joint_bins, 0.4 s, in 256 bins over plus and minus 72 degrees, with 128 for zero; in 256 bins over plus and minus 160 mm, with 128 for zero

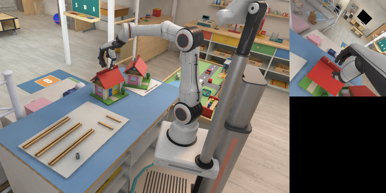R joints 33 6 99 2 45 -33, 601 -290 224, 1 1 -100, 94 -34 1, 40, tips 22 39 177, 32 100 178, 7 100 178, -14 57 94, -30 56 84. Torso joints 393. Base. Camera 146 918 819, 13 -83 -53, -97 -21 9

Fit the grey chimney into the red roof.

120 118 137 137 134 107 67 128 128 128 128 125 128 129 125 128 128 128 128 128 128 128 128 128 128 128
